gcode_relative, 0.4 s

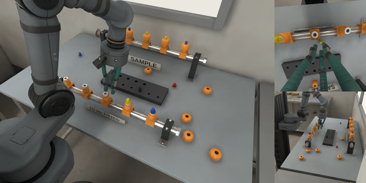R 426 -56 86, -15 13 -98, -56 81 19, 23. Base. Camera -2 -379 600, 64 30 -71, 43 -90 1

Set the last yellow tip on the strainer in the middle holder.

G91 G1 X2.0 Y2.7 Z-18.6 A0.2 B0.0 C0.4 S22.7
